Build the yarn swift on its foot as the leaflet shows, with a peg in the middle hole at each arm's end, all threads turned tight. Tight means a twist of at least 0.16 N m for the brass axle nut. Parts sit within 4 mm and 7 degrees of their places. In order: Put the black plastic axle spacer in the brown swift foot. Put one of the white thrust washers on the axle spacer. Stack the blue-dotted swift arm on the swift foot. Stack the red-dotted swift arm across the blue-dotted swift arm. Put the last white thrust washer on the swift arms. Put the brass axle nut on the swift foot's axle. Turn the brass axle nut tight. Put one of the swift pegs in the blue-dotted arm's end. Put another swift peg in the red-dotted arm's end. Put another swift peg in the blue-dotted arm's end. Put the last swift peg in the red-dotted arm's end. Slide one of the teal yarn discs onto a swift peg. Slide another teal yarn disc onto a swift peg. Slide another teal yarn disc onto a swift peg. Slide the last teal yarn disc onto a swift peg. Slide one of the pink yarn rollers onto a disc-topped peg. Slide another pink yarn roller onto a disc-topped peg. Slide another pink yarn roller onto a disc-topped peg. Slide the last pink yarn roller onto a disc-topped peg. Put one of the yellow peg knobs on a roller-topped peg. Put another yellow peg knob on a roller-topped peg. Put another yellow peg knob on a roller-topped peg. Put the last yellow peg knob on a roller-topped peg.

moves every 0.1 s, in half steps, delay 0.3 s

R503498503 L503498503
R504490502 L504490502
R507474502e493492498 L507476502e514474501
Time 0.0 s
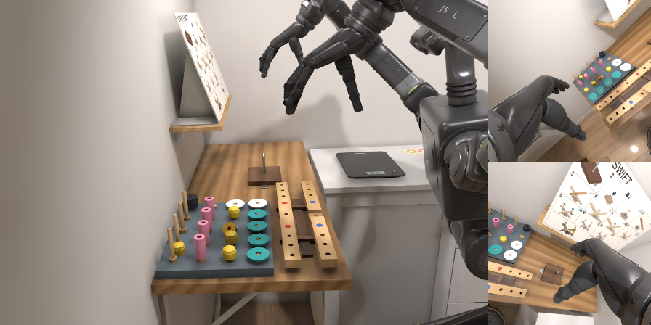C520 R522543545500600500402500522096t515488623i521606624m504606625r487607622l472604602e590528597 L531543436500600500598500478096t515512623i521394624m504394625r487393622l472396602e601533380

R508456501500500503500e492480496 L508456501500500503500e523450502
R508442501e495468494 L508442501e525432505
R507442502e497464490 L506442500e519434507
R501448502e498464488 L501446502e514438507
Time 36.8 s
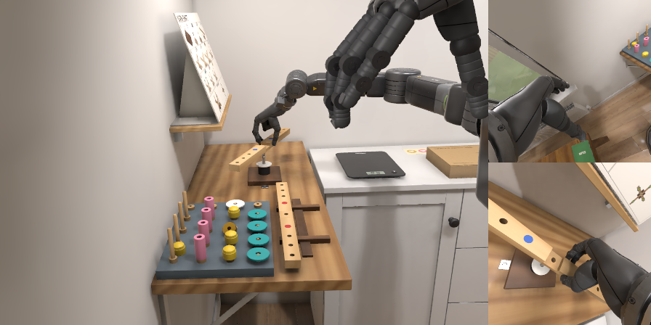C520 R510604581504599510409499542028t515525624i524568625m506568625r490542556l478542551e607556549 L532522339500600500600500493096t515512623i521394624m504394625r487393622l472396602e615506295

R500508497
R499510498
R499510498
R500510497
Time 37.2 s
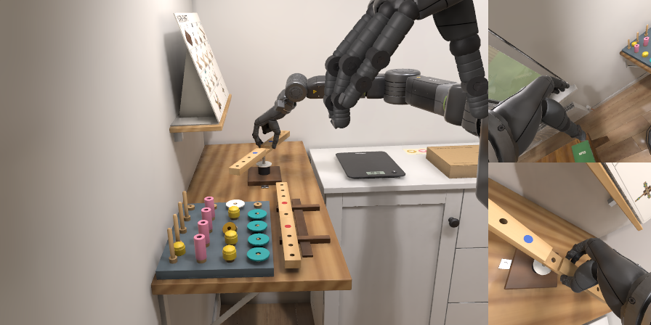C520 R510606581504599510409499542028t515525624i524568625m506568625r490542556l478542551e607557549 L532522339500600500600500493096t515512623i521394624m504394625r487393622l472396602e615506295

R500508497
R502508499
R502508499
R500510497
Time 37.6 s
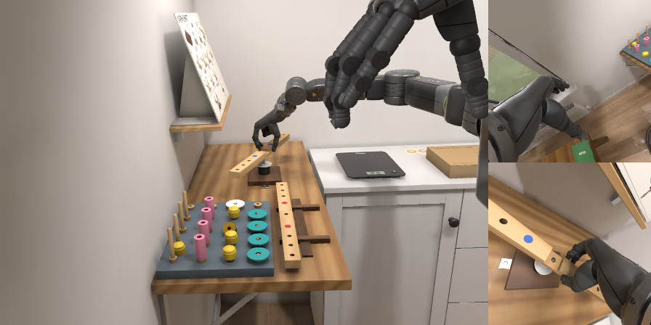C520 R510609581504599510409499542028t515525624i524568625m506568625r490542556l478542551e607558549 L532522339500600500600500493096t515512623i521394624m504394625r487393622l472396602e615506295

R499510498
R499510498
R500508497
R500510497
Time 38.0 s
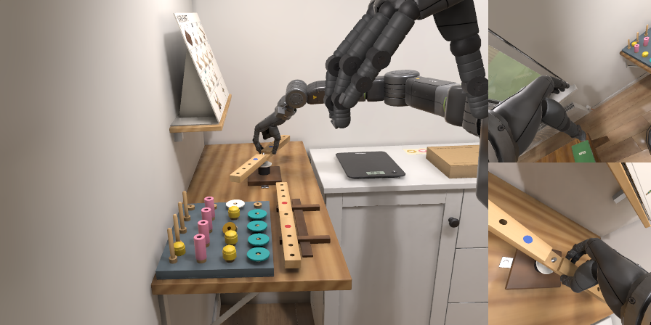C520 R510611581504599510409499542028t515525624i524568625m506568625r490542556l478542551e607558549 L532522339500600500600500493096t515512623i521394624m504394625r487393622l472396602e615506295

R500510497
R500508500
R500506500m499481492r500501500
hold
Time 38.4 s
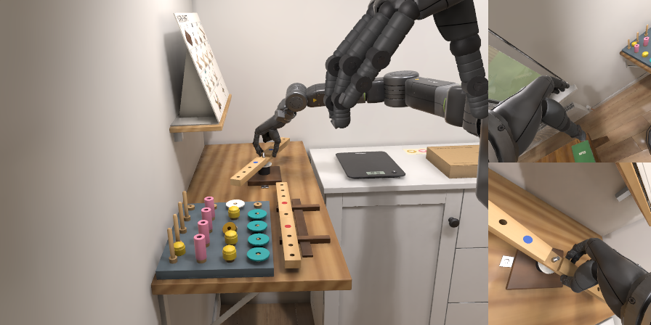C520 R510614581504599510409500542028t515525624i524568625m506568625r490542556l478542551e606559549 L532522339500600500600500493096t515512623i521394624m504394625r487393622l472396602e615506295

R500500497
hold
hold
hold
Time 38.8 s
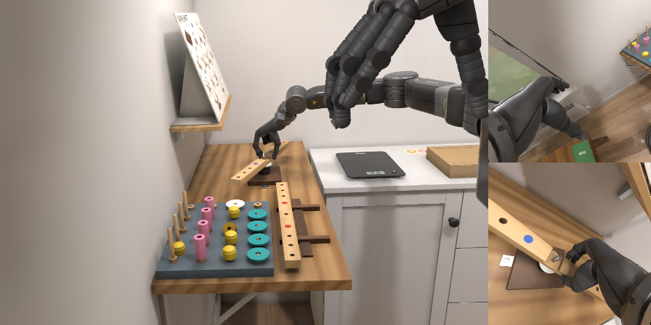C520 R510616581504599510409499542028t515525624i524568625m506568625r490543556l478542551e606559549 L532522339500600500600500493096t515512623i521394624m504394625r487393622l472396602e615506295

Rt503529490i498485495m499487495
Rt501507498i499496499m500497499
R500494500t500499500i500501500m500501500
Rt500499500i500501500m500501500
R500494497t500499500i500502500m500502500
R500490497t500499500i500502500m500502500
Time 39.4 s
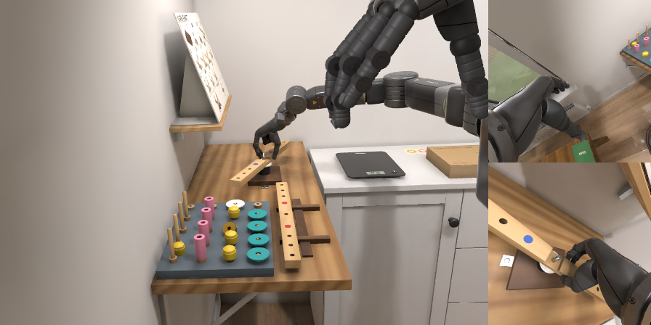C520 R510616581504599510409499542029t515525624i524568625m506568625r490543556l478542551e606559549 L532522339500600500600500493096t515512623i521394624m504394625r487393622l472396602e615506295

R500470497t500493500i500506500m500506500r500499502l500499501
R501450492499498498500i500506500m500507500r500500504l501497503
R501438465497494500500t500496500i500504500m500504500r500499504l501498505
R505440432496492501500r500497504
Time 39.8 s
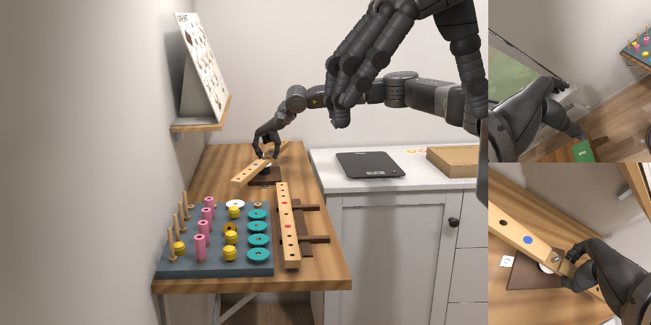C520 R510614581504599510409499542034t515522624i524571626m506571625r490543556l478542551e606559549 L532522339500600500600500493096t515512623i521394624m504394625r487393622l472396602e615506295

R509456406496488501500t500501500r500498504
R511474393493486501500r500499504l500501503
R511488386490484501500r500500504
R509496387488484502500r500500502l500500502
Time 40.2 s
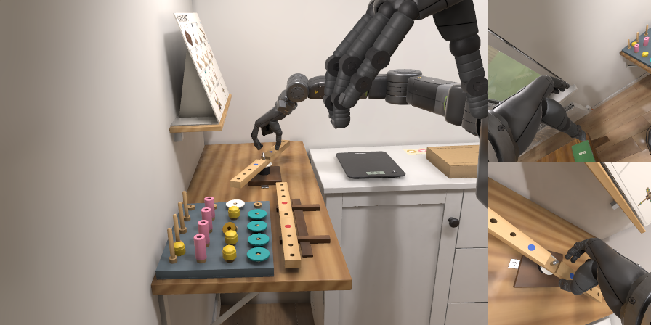C520 R511603572503600508408500539045t515517624i524576626m507576625r490541561l478539555e610557550 L532522339500600500600500493096t515512623i521394624m504394625r487393622l472396602e615506295

R508500386488482502500r500500502e508494504
R508502386488482502500r500500501l501500501
R511504386488482502500l501500501
R511508386487482500500
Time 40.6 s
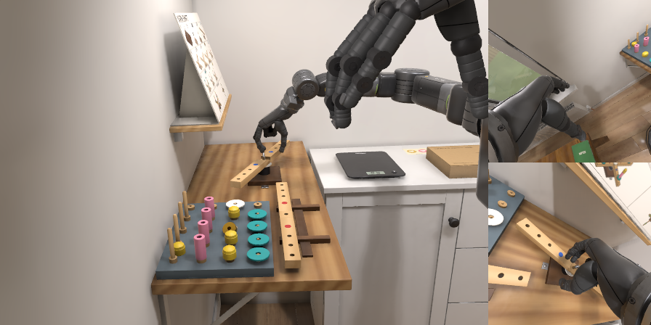C520 R513601550501600503404501528044t515517624i524576626m507576625r490540565l478540558e614557551 L532522339500600500600500493096t515512623i521394624m504394625r487393622l472396602e615506295

R509512387488482502500l500499501
R508514386488482502500
R509522387488484502500
R510528394490486501500
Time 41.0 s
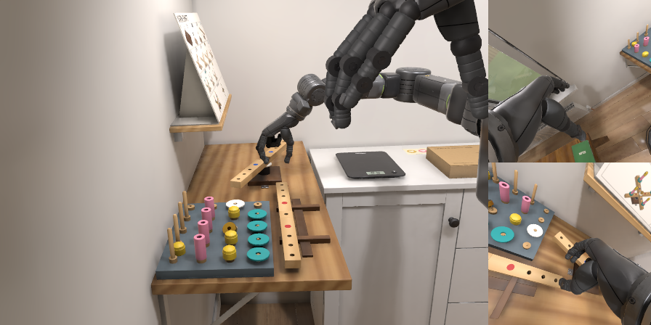C520 R515603528500600495401501517044t515517624i524576626m507576625r490540566l479540559e613557551 L532522339500600500600500493096t515512623i521394624m504394625r487393622l472396602e615506295

R507540413493488501500
R504546434494492502500e478504495
R503546461496494501500
R503538482
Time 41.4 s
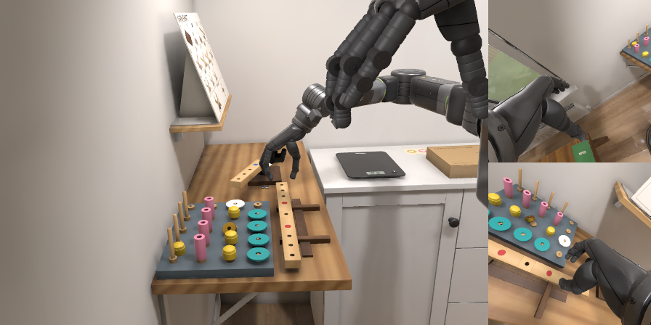C520 R517608506500599489400501506044t515517624i524576626m507576625r490540566l478539560e609558550 L532522338500600500600500493096t515512623i521394624m504394625r487393622l472396602e615506295

R500522494
hold
hold
hold
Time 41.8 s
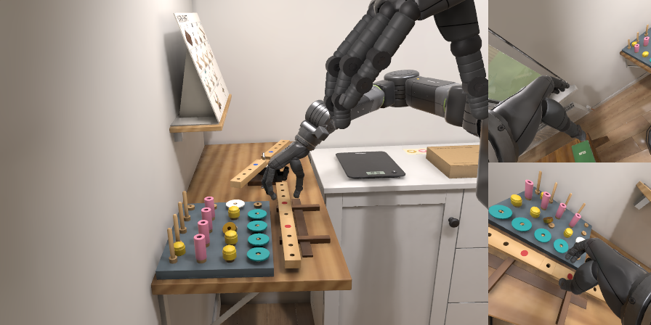C520 R517615499500599487400500502044t515517624i524576626m507576625r490540566l478539560e607559549 L532522338500600500600500493096t515512623i521394624m504394625r487393622l472396602e615506295

hold
hold
R498500504
hold
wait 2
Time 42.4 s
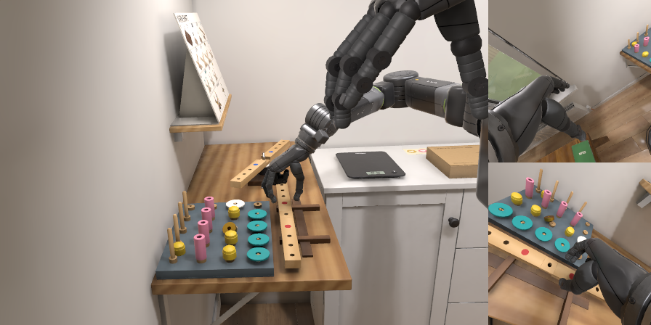C520 R517616499500599487400500502044t515517624i524576626m507576625r490540566l478539560e606559549 L532522338500600500600500493096t515512623i521394624m504394625r487393622l472396602e615506295

R502516499
R502534499
R502542499
R500534500t500503500i500496500m500497500
R500520500t500505500i500494500m500495500
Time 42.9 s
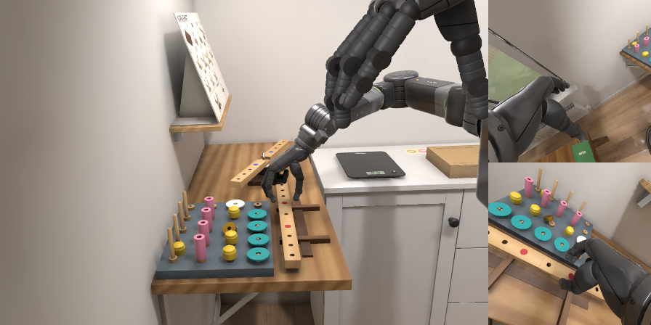C520 R517618499500599486400500502044t515517624i524576626m507576625r490540566l478539560e606560549 L532522338500600500600500493096t515512623i521394624m504394625r487393622l472396602e615506295

R500508500m500495500
R500502500t500504500i500494500m500495500
Rt500504500i500494500m500495500
R500502500t500504500i499499500m500495500
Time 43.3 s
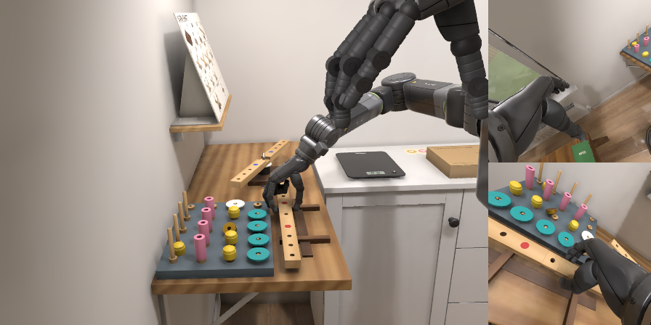C520 R517625499500599486400500502037t515520624i524572626m506573625r490540566l478539560e606561549 L532522338500600500600500493096t515512623i521394624m504394625r487393622l472396602e615506295

R500502500t499500500i499498500m500499500
Rt501516496i499491497m499493497r500500498l501500499
R500502500t503532489i498482494m499486494r500500497l501500497
Rt505543481i497477491m499480491
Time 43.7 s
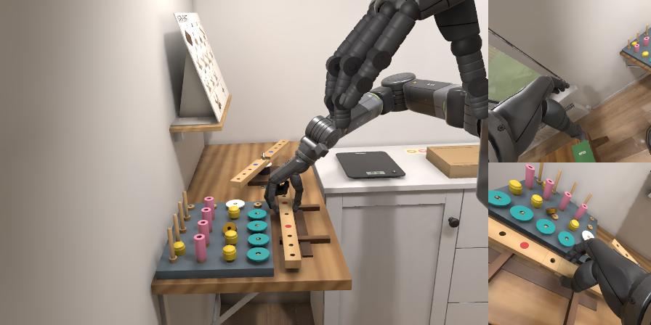C520 R517625499500599486400500502032t515522625i524569626m507569626r490540566l478539560e606561549 L532522338500600500600500493096t515512623i521394624m504394625r487393622l472396602e615506295

Rt505541482i497478492r500500497l501500497
Rt505541482i497477492r500500497l501501497
R498490501497500500500
R498474501493500501500r500500497l500500498
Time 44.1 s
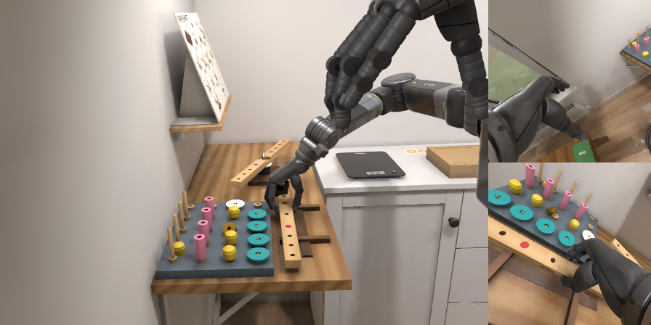C520 R517625499500599486400500502028t515525624i524567625m506567625r490540563l479539557e606561549 L532522338500600500600500493096t515512623i521394624m504394625r487393622l472396602e615506295

R498456501491500502500l500500498
R500448503493504501500r500501497l500500498
R501444510494512500500
R499446524497524500500r500501498l500501498
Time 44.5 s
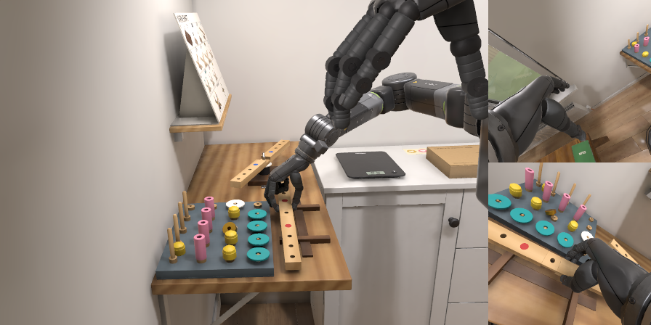C520 R517623499500599484400500502028t515525624i524567626m506567625r490540560l479539554e606561549 L532523339500600500600500493096t515512623i521394624m504394625r487393622l472396602e615506295

R500452540497534500500
R499462551498540501500
R498472554500540500500r500501499l500501499
R500478552500540500500
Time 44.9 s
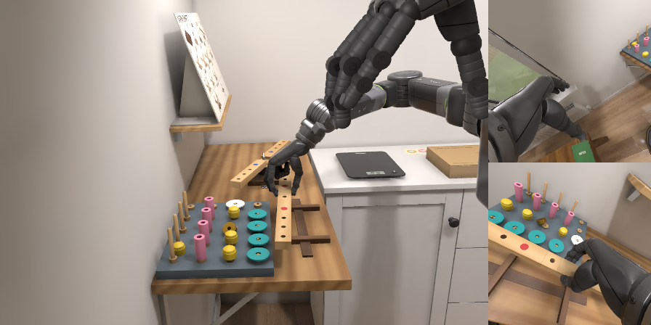C520 R517611503497598481401500517028t515525624i524567626m506567625r490541557l479540551e610559550 L532522338500600500600500493096t515512623i521394624m504394625r487393622l472396602e615506295

R499482548500540500500
R499486548500542500500t504541482r499501499
R499488545500542500500
R498488544500540500500
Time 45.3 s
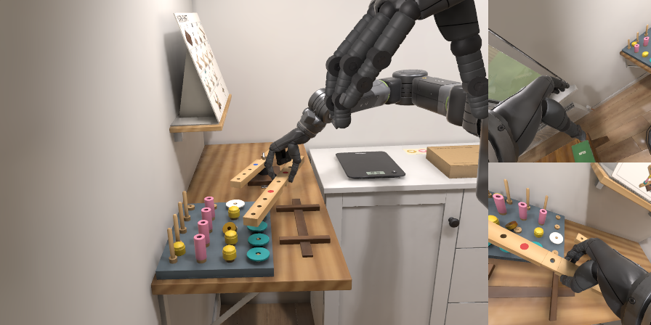C520 R517607513492598482408500540028t515525624i524567626m506567625r490542556l478541551e612558551 L532522339500600500600500493096t515512623i521394624m504394625r487393622l472396602e615506295

R499488543500540500500
R499488543500540500500
R499490543500542500500e485488497
R498490541500540500500e483490496
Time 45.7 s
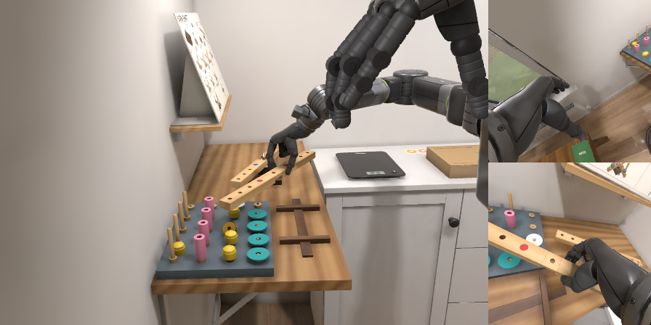C520 R517605522487598485423500564028t514525624i524567626m506568625r490542556l478541551e613558551 L532522339500600500600500493096t515512623i521394624m504394625r487393622l472396602e615506295

R498490541502540499500
R500492540502540499500
R500492540500542500500
R498490541500542500500
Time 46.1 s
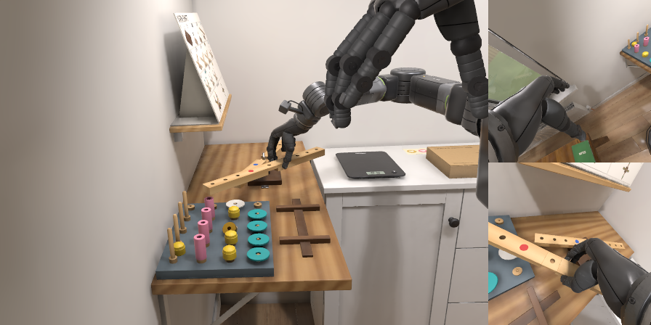C520 R516604531484598488444500583028t514525624i524567626m506568625r490542556l478541551e610556550 L532522339500600500600500493096t515512623i521394624m504394625r487393622l472396602e615506295

R498490541500540500500
R498492541500540500500
R499492543500540500500
R499492545500542500500
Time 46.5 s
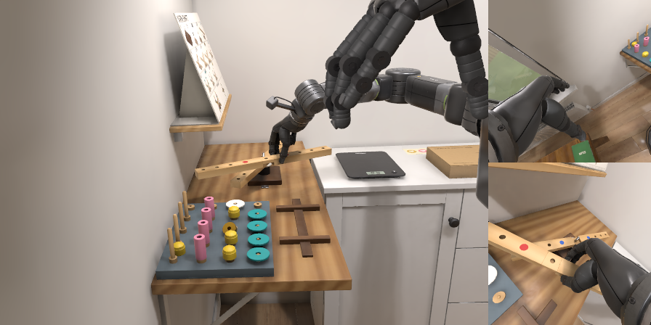C520 R516602539482598494469501595028t514525624i524567626m506568625r490542556l478541551e606556549 L532522339500600500600500493096t515512623i521394624m504394625r487393622l472396602e615506295

R500492547501540502500
R499492548501540502500
R499492551500540500500
R498494554500542500500t506541481r500501500
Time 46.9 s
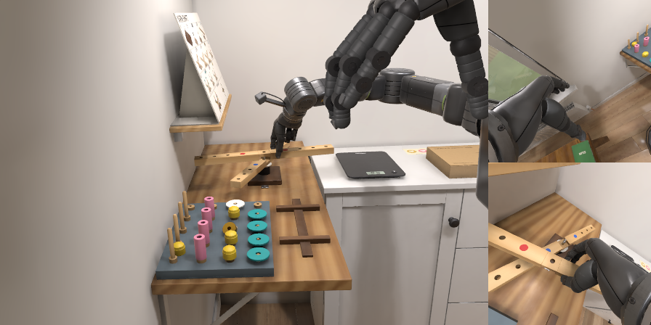C520 R516601548481598499497501600028t514525624i524567626m506568625r490542556l478541551e602556548 L532522339500600500600500493096t515512623i521394624m504394625r487393622l472396602e615506295

R498496557502540499500
R497498555503534500500
R498504547501526502500
R499510533501520502500
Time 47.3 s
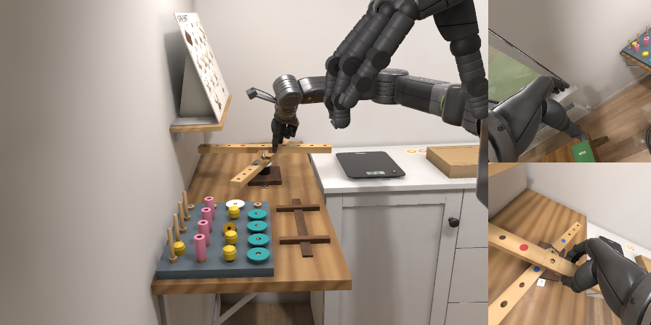C520 R516601559481598504525501597028t514525624i524567626m506568625r490543556l478541551e597556546 L532522339500600500600500493096t515512623i521394624m504394625r487393622l472396602e615506295

R500510518500512500500
R501504507500506500500
R501500502
R502498499501500502500
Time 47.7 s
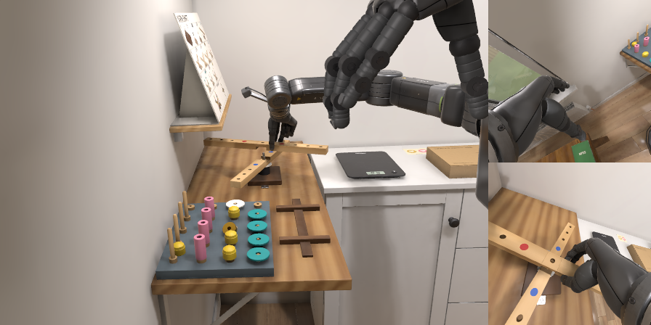C520 R515602568482598508541500591028t515525624i524567626m506568625r490543556l478541551e592556544 L532522339500600500600500493096t515512623i521394624m504394625r487393622l472396602e615506295

hold
hold
R500496497
hold
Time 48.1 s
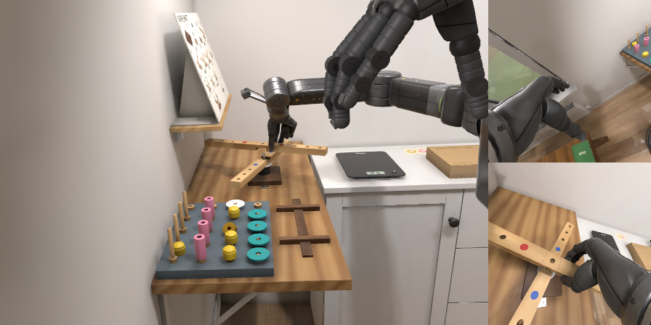C520 R515603569482598508542500591028t515525624i524567626m506568625r490543556l478541551e592557544 L532522339500600500600500493096t515512623i521394624m504394625r487393622l472396602e615506295

hold
R500494494
hold
R500496497
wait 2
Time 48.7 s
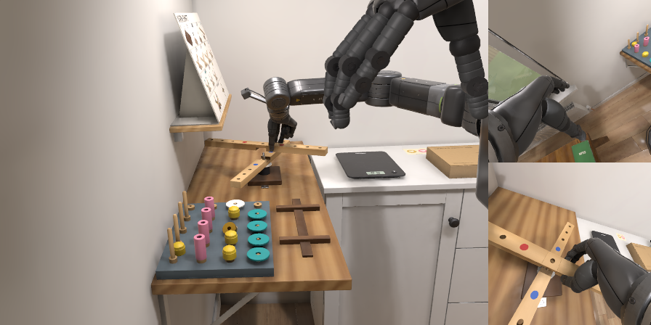C520 R515603568482598508542500591028t515525624i524567626m506568625r490543556l478541551e592557544 L532522339500600500600500493096t515512623i521394624m504394625r487393622l472396602e615506295

hold
R503498500501502502500
R503502500503502503500
R503506500
R502508499
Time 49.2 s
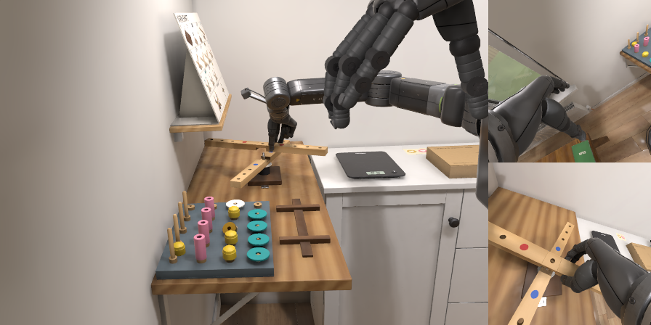C520 R515603568482598508542500591028t515525624i524567626m506568625r490543556l478541551e592557544 L532522339500600500600500493096t515512623i521394624m504394625r487393622l472396602e615506295

R502508499
R502508499
R502508499
R502510499e497496500
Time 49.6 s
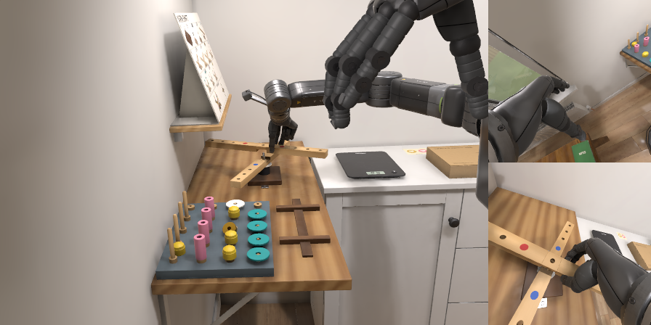C520 R515605568481598509543500590028t515525624i524567626m506568625r490543556l478541551e592557544 L532522339500600500600500493096t515512623i521394624m504394625r487393622l472396602e615506295

R502510499
R499508498
R500508497
R502510499
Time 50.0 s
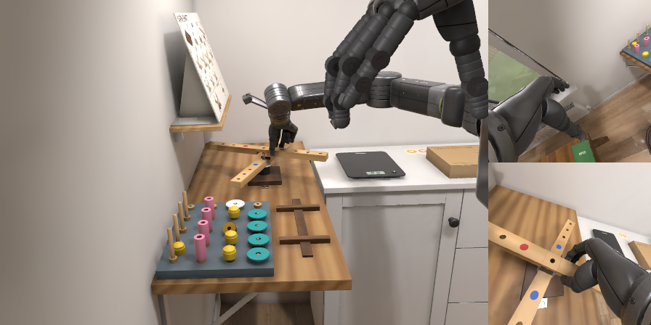C520 R515608568481598509543500590028t515525624i524567626m506568625r490543556l478541551e592557544 L532522339500600500600500493096t515512623i521394624m504394625r487393622l472396602e615506295

R502510499
R500510500
R499508498
R502508499
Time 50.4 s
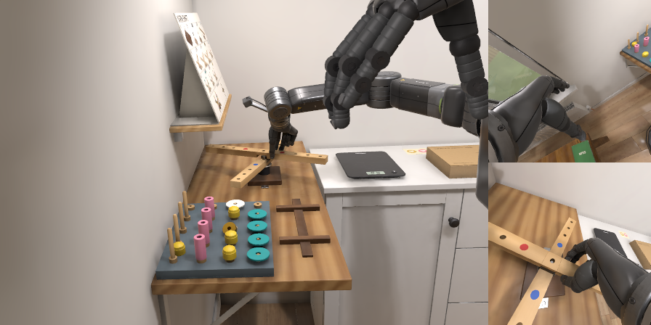C520 R515610568481598509543500590028t515525624i524567626m506568625r490543556l478541551e592558544 L532522339500600500600500493096t515512623i521394624m504394625r487393622l472396602e615506295

R502510499
R502510499
R502510499
R500510500
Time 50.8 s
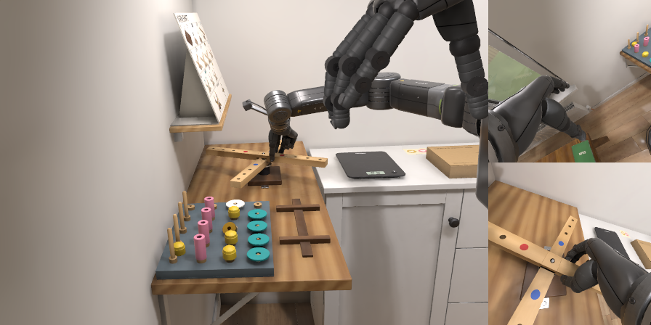C520 R515612568481598509543500590028t515525624i524567626m506568625r490543556l478541551e592559544 L532522339500600500600500493096t515512623i521394624m504394625r487393622l472396602e615506295

R500510500
R502506499
R502502499
hold
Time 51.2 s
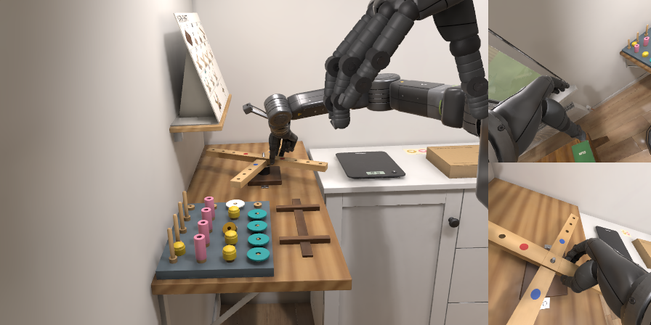C520 R515615568481598509543500590028t515525624i524567626m506568625r490543556l478541551e592560544 L532522339500600500600500493096t515512623i521394624m504394625r487393622l472396602e615506295

hold
hold
hold
R500498500
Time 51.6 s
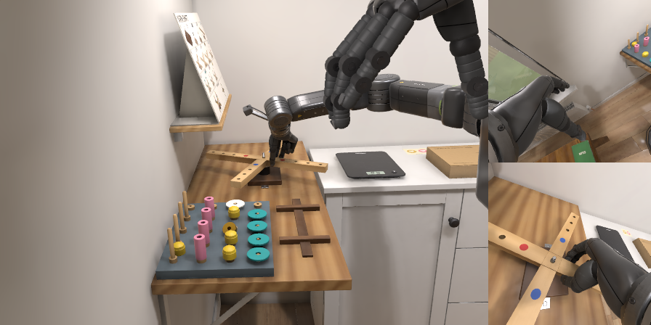C520 R515616568481598509543500590028t515525624i524567626m506568625r490543556l478541551e592560544 L532522339500600500600500493096t515512623i521394624m504394625r487393622l472396602e615506295

R501498502
Rt507541481m499481492
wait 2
Rt503522494i499488497m500490497
Rt499500500i500499500m500499500
R500496500t500499500i500501500m500501500
R500494500t500499500i499502500m500502500
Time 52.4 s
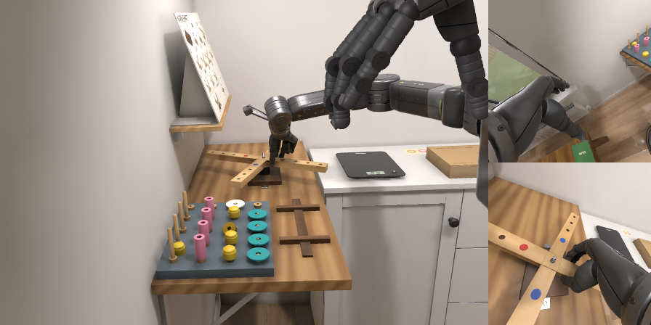C520 R515616568481598509543500590028t515525624i524567626m506568625r490543556l478541551e592560544 L532523338500600500600500493096t515512623i521394624m504394625r487393622l472396602e615506295

Rt500500499i500502500m500502500
R502492499t500499500i500503500m500503500
R502476499t501493500i500507500m500508500r500498503l500499503
R500462500m500507500r500497504
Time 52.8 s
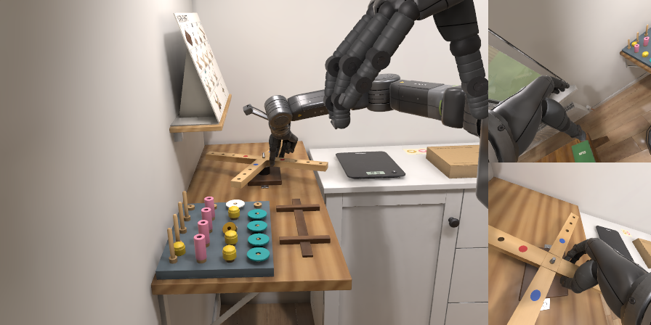C520 R515615569481598509543500590033t514521624i524569626m506570625r490543556l478541551e592560544 L532522339500600500600500493096t515512623i521394624m504394625r487393622l472396602e615506295

R499470498t501497500m500503500r500498507l501498506
R500486497l501499503
Rt500502500r500500504
Rl500500502
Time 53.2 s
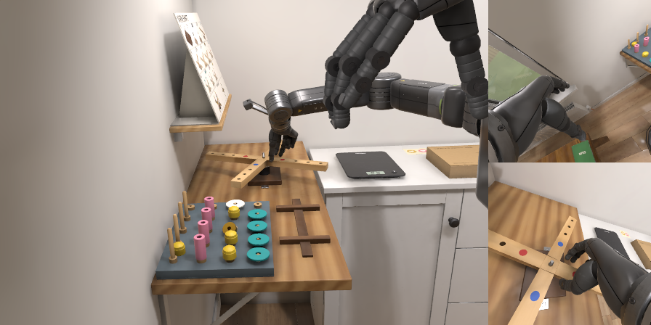C520 R516611569481598509543500590046t515516624i524575626m506577625r490541559l478540553e592559544 L532522339500600500600500493096t515512623i521394624m504394625r487393622l472396602e615506295

Rr500500502
Rt500499500i500501500m500499500
Rt499493501i498509501m499491497
Rt499483501i495519501m499475479
Rt500475499i495525498m499469459r500500501l501500501
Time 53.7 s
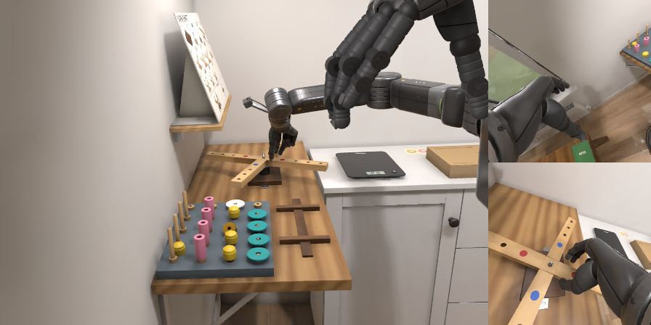C520 R516610569481598509543500590044t515517624i524576626m506576625r490540565l478539558e592558544 L532522339500600500600500493096t515512623i521394624m504394625r487393622l472396602e615506295

Rt501477498i494520497m500479460
Ri498511497m500494474l500500501
Ri497504499m501500488l500500501
Rm501500494
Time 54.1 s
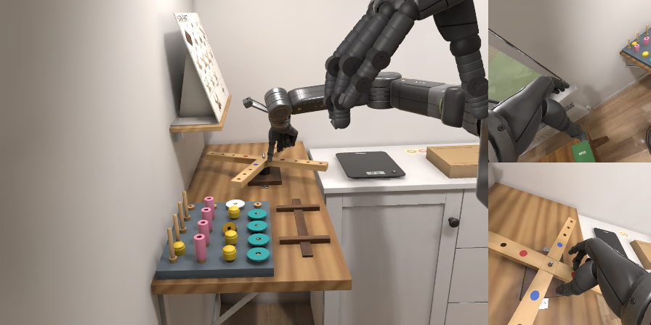C520 R516610569481598509543500590060t515497625i519598626m505546594r490540566l479539558e592558544 L532522339500600500600500493096t515512623i521394624m504394625r487393622l472396602e615506295

hold
hold
R493484485500496500500t500509501i500496501
R484474469500490500500t500515502i500491502
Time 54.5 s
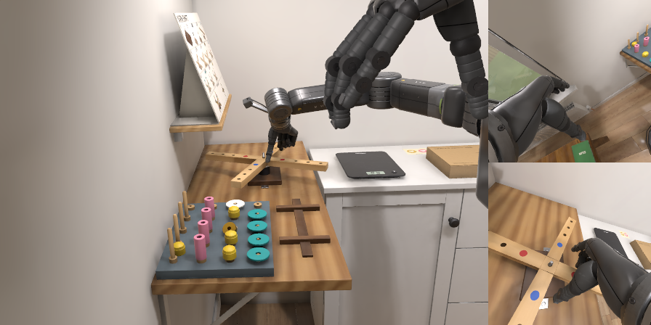C520 R516610569481598509543500590072t515488623i516606624m506544575r490540566l478539559e592558544 L532522339500600500600500493096t515512623i521394624m504394625r487393622l472396602e615506295

R468472441498480501500t500515499i500488501
R458482420500474503500t500512494i500486496
R452490407500466503500t500510490i500489492
R452494407500464503500t500504494i500495494
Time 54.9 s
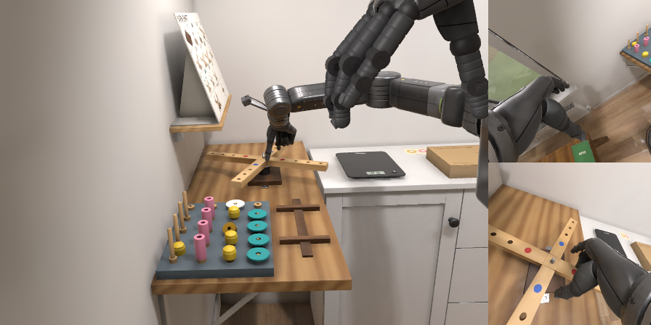C520 R513607563480598508537500593054t515501624i515596626m506544575r490540566l479539559e591557544 L532522339500600500600500493096t515512623i521394624m504394625r487393622l472396602e615506295

R453496411500462503500t499503494i499496493
R456498414500462503500t500505498i500495499m500500499r500500499
R458500420501462502500t500501497i500498497r500499500
R457502418500462503500t499499499i500500498r500499500
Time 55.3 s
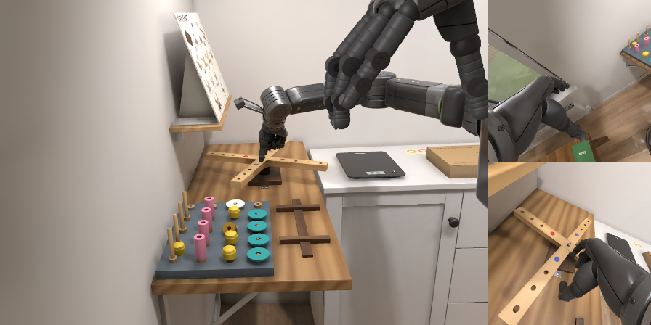C520 R503605545477597503514501599039t515510616i515585618m506544575r490540566l479539559e586557541 L532523338500600500600500493096t515512623i521394624m504394625r487393622l472396602e615506295

R457504416500460503500t500498499r500500501
R456506414498462501500t500499500e469496479
R455510413500462503500
R453516414500464503500
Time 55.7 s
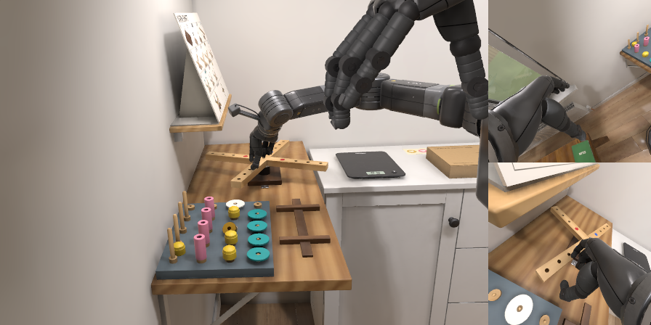C520 R495606530476597498491500600037t515511613i515582615m507544574r490540566l479539559e582557539 L532523338500600500600500493096t515512623i521394624m504394625r487393622l472396602e615506295

R463532429500470503500
R473544447498478501500r500500499
R488546473498486501500
R495536491498490501500
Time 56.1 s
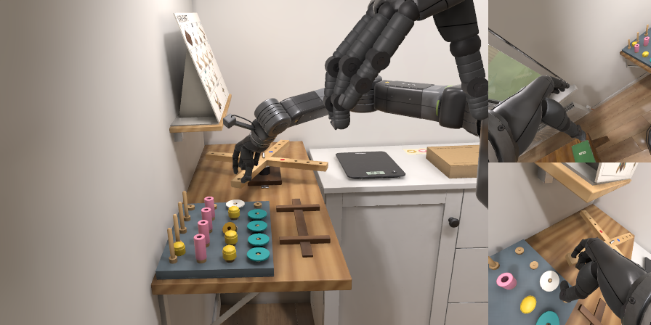C520 R485610511476597491464500593037t515511613i515583614m507544574r490540567l479539560e574558533 L532523338500600500600500493096t515512623i521394624m504394625r487393622l472396602e615506295

R500520500
hold
hold
hold
